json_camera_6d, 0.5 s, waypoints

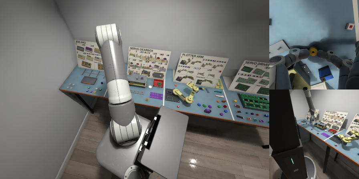R -142 -49 1067, -4 53 85, -78 -54 30, 17, tips 0 -23 158, 30 115 165, 0 17 160, -30 112 168. Base. Head -64 56. Camera 873, 0 -56 -83
{"arm": {"position": [-0.142, -0.049, 1.067], "rotation": [-0.622, 0.648, -0.439, -0.782, -0.544, 0.304], "gripper": 0.017, "thumb": [0.000, -0.023, 0.158], "index": [0.030, 0.115, 0.165], "middle": [0.000, 0.017, 0.160], "ring": [-0.030, 0.112, 0.168]}, "base": [0.000, 0.000, 0.000], "head": [-1.117, 0.976]}

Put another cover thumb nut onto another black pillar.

{"arm": {"position": [-0.142, -0.062, 1.048], "rotation": [-0.622, 0.648, -0.439, -0.782, -0.544, 0.304], "gripper": 0.002, "thumb": [0.000, -0.019, 0.156], "index": [0.030, 0.099, 0.175], "middle": [0.000, 0.011, 0.157], "ring": [-0.030, 0.106, 0.171]}, "base": [0.000, 0.000, 0.000], "head": [-1.117, 0.976]}
